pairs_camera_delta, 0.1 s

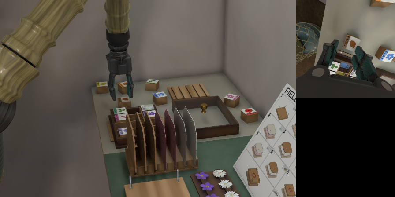R -101 -21 1805, 3 91 42, 96 -14 24, 51. Base. Camera 832, -4 -90 -43

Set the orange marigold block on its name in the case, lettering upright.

position x=+1 y=-22 z=+46 rotation rx=+0.2 ry=-3.1 rz=-1.6
